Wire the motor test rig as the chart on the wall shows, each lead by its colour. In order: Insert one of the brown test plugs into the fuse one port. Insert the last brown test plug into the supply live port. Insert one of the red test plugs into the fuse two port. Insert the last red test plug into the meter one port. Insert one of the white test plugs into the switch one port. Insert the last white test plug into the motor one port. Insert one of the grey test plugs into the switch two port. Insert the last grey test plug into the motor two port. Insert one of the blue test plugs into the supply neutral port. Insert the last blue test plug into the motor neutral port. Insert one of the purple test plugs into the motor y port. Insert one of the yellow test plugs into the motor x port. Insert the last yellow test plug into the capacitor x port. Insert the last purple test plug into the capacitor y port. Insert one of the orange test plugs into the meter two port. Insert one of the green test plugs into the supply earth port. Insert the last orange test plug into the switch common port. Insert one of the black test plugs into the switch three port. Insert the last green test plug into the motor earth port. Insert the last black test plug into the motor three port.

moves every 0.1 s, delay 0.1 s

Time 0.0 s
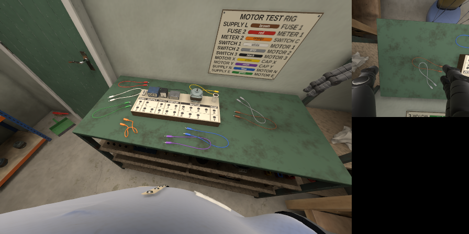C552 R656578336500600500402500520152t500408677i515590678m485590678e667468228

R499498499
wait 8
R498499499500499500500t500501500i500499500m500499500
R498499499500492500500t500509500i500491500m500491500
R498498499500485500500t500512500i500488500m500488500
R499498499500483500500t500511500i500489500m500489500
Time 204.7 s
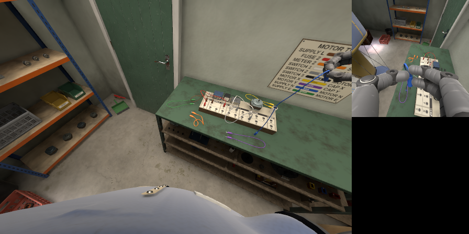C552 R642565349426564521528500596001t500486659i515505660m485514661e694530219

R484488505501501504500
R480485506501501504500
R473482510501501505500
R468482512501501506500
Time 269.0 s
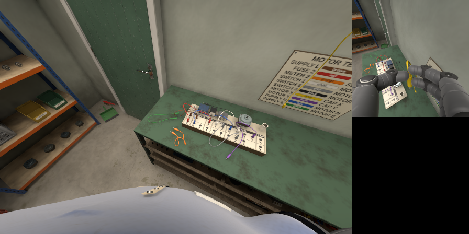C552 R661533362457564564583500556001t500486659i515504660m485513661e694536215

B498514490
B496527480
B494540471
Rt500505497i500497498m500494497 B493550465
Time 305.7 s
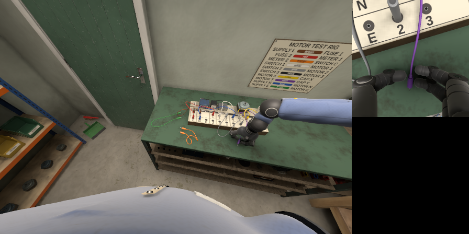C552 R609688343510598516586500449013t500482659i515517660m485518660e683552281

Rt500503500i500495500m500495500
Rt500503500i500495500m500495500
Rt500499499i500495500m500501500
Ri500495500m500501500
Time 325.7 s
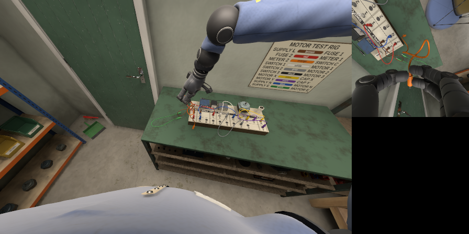C552 R515607368480596521428500431002t500485658i515506660m485514661e636510329

R499448507502508502500e503473485
R499449507502508501500e502473486
R499452506502507501500
R498455505502507501500e501475486
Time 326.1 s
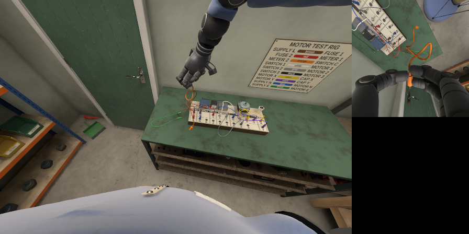C552 R515585372480595526420500440002t500485658i515506660m485514661e636497323

R499459505502508501500t500504498i500496498m500495498e498464480
R499462504503507501500t500503499i500497499m500496499e498464478
R499466502503507501500e499468478
R500474501502506501500m500496498e498472480
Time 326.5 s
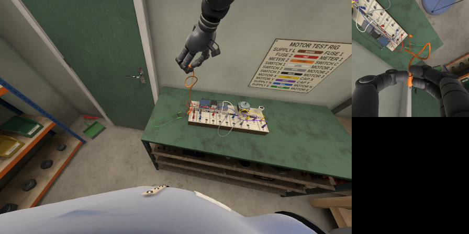C552 R516568374482593532414500449003t500485659i515506661m485514661e634481314

R500485500501503501500e500484487
R499495500500501500500
R499499500
hold
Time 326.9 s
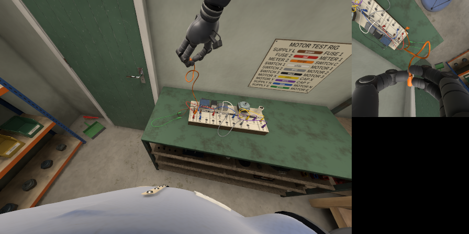C552 R516565375482593533412500452003t500485659i515506661m485514661e633476311

hold
hold
R497499497
hold
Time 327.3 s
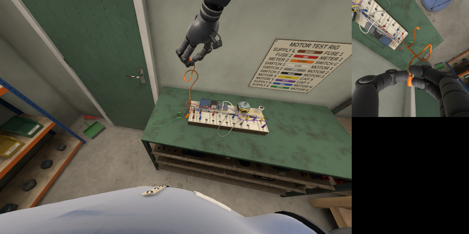C552 R516565374482593533412500452003t500485659i515506661m485514661e633476311

R498499499
hold
hold
hold
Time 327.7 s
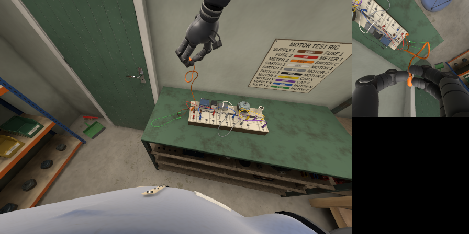C552 R516565374482593533412500452003t500485659i515506661m485514661e633476311

hold
hold
hold
hold
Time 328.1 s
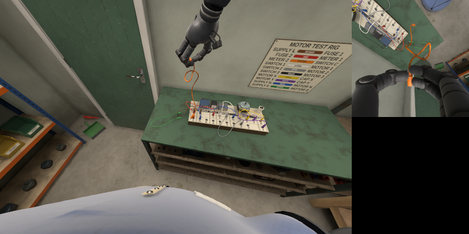C552 R516565374482593533412500452003t500485659i515506661m485514661e633476311

hold
hold
hold
hold
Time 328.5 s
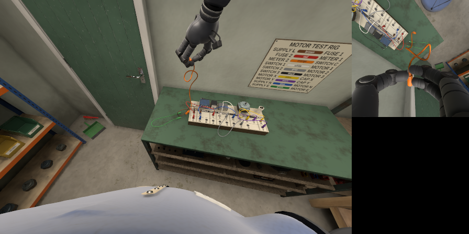C552 R516565374482593533412500452003t500485659i515506661m485514661e633476311

hold
hold
hold
hold
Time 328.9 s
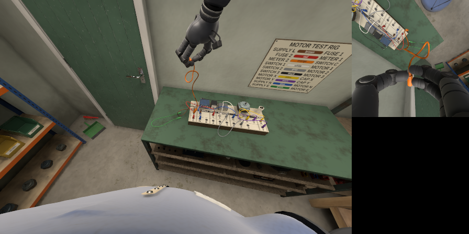C552 R516565374482593533412500452003t500485659i515506661m485514661e633476311

hold
hold
hold
hold
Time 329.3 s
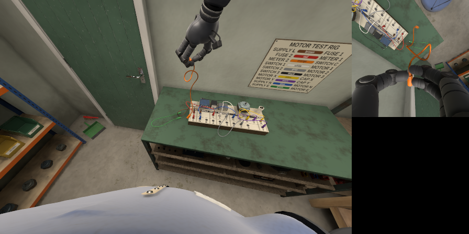C552 R516565374482593533412500452003t500485659i515506661m485514661e633476311

hold
hold
hold
hold
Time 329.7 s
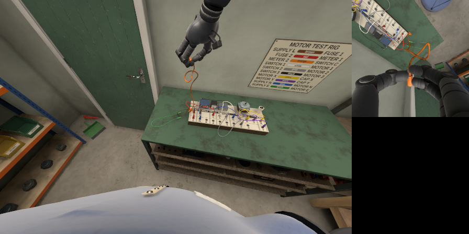C552 R516565374482593533412500452003t500485659i515506661m485514661e633476311

hold
hold
hold
hold
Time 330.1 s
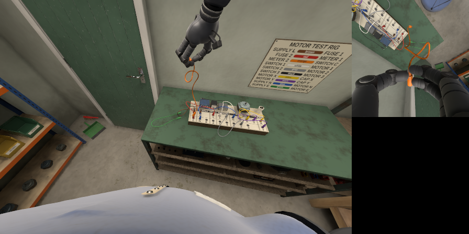C552 R516565374482593533412500452003t500485659i515506661m485514661e633476311

hold
hold
hold
hold
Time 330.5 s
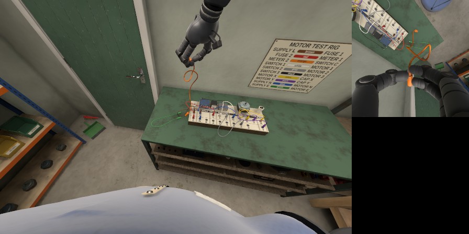C552 R516565374482593533412500452003t500485659i515506661m485514661e633476311

hold
hold
hold
hold
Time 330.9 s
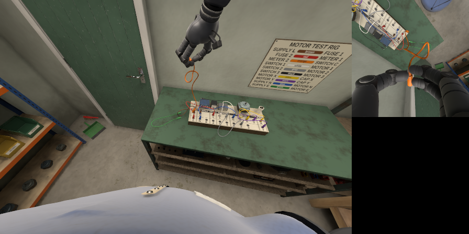C552 R516565374482593533412500452003t500485659i515506661m485514661e633476311

hold
hold
hold
hold
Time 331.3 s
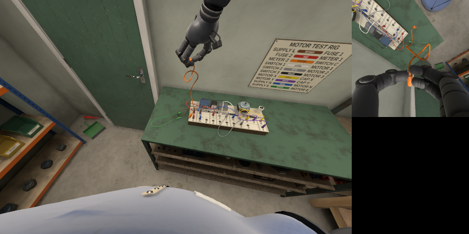C552 R516565374482593533412500452003t500485659i515506661m485514661e633476311

hold
hold
hold
hold
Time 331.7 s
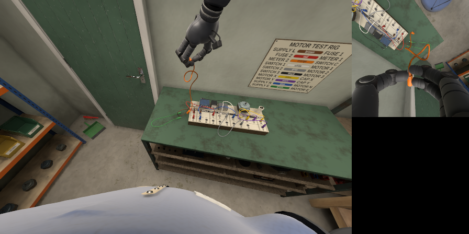C552 R516565374482593533412500452003t500485659i515506661m485514661e633476311

hold
hold
hold
hold
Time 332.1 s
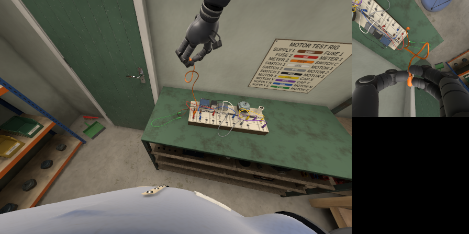C552 R516565374482593533412500452003t500485659i515506661m485514661e633476311

hold
hold
hold
hold
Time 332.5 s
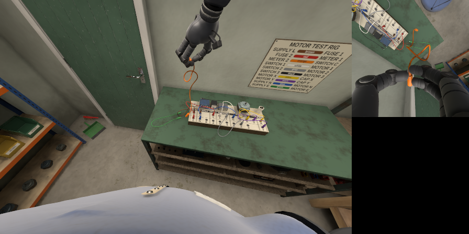C552 R516565374482593533412500452003t500485659i515506661m485514661e633476311

hold
hold
hold
hold
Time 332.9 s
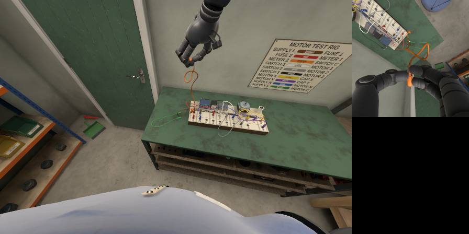C552 R516565374482593533412500452003t500485659i515506661m485514661e633476311

hold
hold
hold
hold
